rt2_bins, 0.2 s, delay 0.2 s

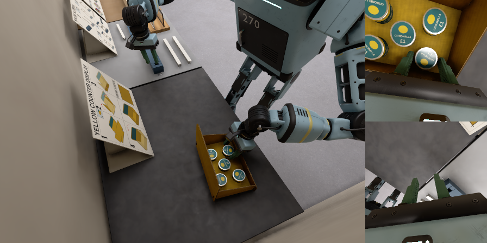R 504 -252 962, -11 14 -98, 63 -75 -18, 35. L 456 263 808, 32 -13 -94, -36 -93 0, 57. Base. Camera 800 474 1551, -30 -49 -82, -82 57 -4

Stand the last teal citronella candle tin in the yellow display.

0 128 128 128 128 128 128 173 126 129 165 131 137 127 105 128 128 128
